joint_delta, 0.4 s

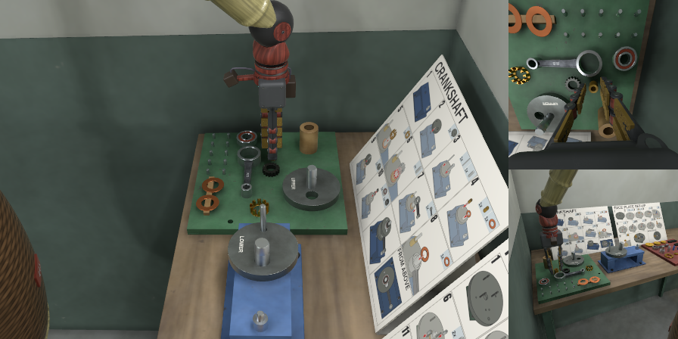R joints -12 41 26 69 0 44 29, 704 145 52, -1 0 -100, 30 96 0, 31. Torso joints 302. Camera 418 -713 743, 21 74 -64, 95 -31 -4

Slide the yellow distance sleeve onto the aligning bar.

R501499501501502499495478
